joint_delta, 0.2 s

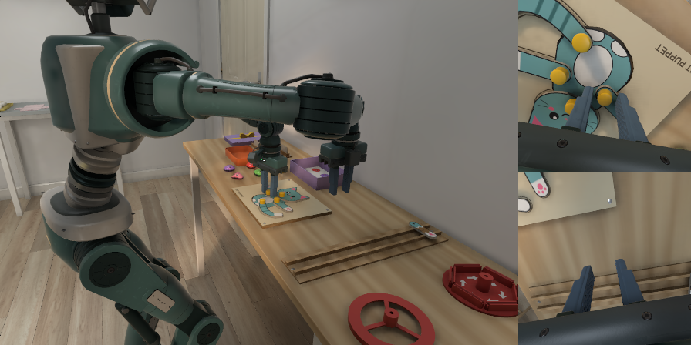R joints 88 68 -98 100 -92 81 -43, 446 -370 111, 0 0 -100, 97 -25 0, 30. L joints 80 -11 -106 66 86 -74 78, 425 -122 23, 1 1 -100, 1 100 1, 30. Torso joints 386. Base. Camera -223 -841 469, 60 71 -37, 77 -64 1

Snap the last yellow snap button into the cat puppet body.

L508503507509504492503500 B500500500
